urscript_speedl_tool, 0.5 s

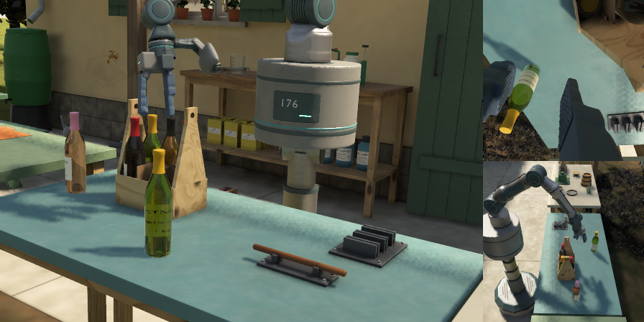R -177 226 1441, 14 95 -27, 91 -2 42, 52. Base. Camera 514, 1 23 97, 100 -4 0

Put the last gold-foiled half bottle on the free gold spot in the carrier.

speedl(in_tool([-0.204, -0.062, 0.086, 0.01, 0.00, 0.00]), a=5)
rq_move(109)
set_base([0.000, 0.000, 0.000])
